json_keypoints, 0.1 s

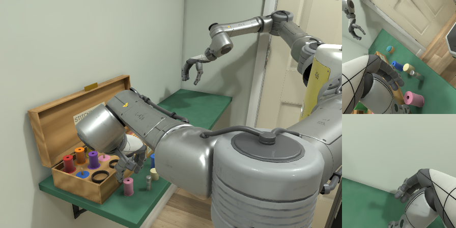R 592 -372 168, 18 8 -98, 92 -36 14, 47, tips 13 19 134, 25 82 136, 7 82 136, -12 83 132. L 585 296 73, 25 -12 -96, 22 97 -6, 38, tips 14 -23 134, 25 -78 135, 7 -78 136, -11 -78 131. Base. Camera 296 808 498, 29 -87 -39, -95 -32 3
{"right": {"points": [570.9, -381.3, 285.1, 561.6, -359.6, 162.8, 623.4, -383.6, 172.2], "thumb": [13.4, 19.2, 133.8], "index": [24.8, 82.3, 135.6], "middle": [6.8, 82.4, 135.7], "ring": [-11.6, 83.0, 131.5]}, "left": {"points": [554.9, 310.2, 188.4, 591.9, 324.5, 71.5, 578.8, 267.9, 74.9], "thumb": [14.1, -23.4, 134.2], "index": [25.1, -77.6, 135.4], "middle": [6.9, -78.0, 135.7], "ring": [-11.4, -78.3, 131.5]}, "base": [0.0, 0.0, 0.000]}

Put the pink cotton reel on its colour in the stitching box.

{"right": {"points": [570.9, -381.3, 284.4, 561.5, -359.4, 162.1, 623.2, -383.5, 171.3], "thumb": [13.7, 18.9, 133.9], "index": [24.8, 81.8, 135.6], "middle": [6.8, 82.2, 135.6], "ring": [-11.6, 82.8, 131.6]}, "left": {"points": [554.5, 309.8, 173.5, 591.5, 324.4, 56.6, 578.4, 267.5, 60.0], "thumb": [14.3, -23.9, 134.2], "middle": [6.9, -78.1, 135.6], "ring": [-11.4, -78.4, 131.5]}, "base": [-0.1, 0.0, 0.000]}
